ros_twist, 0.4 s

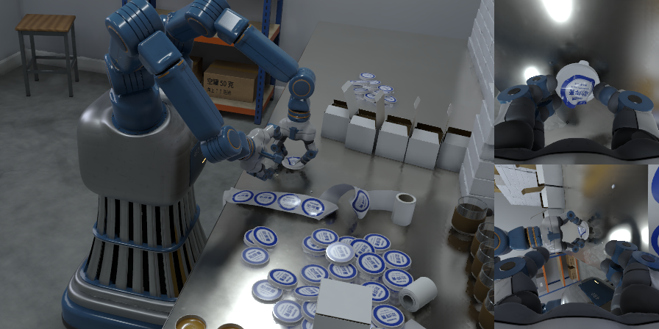R 437 -245 116, 38 82 -44, -19 -39 -90, 70, tips 0 -47 115, 15 45 117, -15 45 117. L 479 -76 31, 0 0 -100, 99 -14 0, 43, tips 0 33 115, 15 -33 117, -15 -32 116. Camera 639 -1519 803, -17 85 -49, 97 23 6

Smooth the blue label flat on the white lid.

right_twist: {linear: {x: 0.000, y: 0.000, z: 0.000}, angular: {x: 0.00, y: 0.00, z: 0.00}}
right_gripper: {position: 0.070}
right_thumb: {thumb_x: 0.000, thumb_y: 0.000, thumb_z: 0.000}
right_index: {index_x: 0.000, index_y: 0.000, index_z: 0.000}
right_middle: {middle_x: 0.000, middle_y: 0.000, middle_z: 0.000}
left_twist: {linear: {x: -0.001, y: -0.001, z: 0.012}, angular: {x: 0.00, y: 0.00, z: 0.00}}
left_gripper: {position: 0.027}
left_thumb: {thumb_x: 0.000, thumb_y: -0.012, thumb_z: -0.002}
left_index: {index_x: 0.000, index_y: 0.009, index_z: -0.004}
left_middle: {middle_x: -0.001, middle_y: 0.010, middle_z: -0.003}
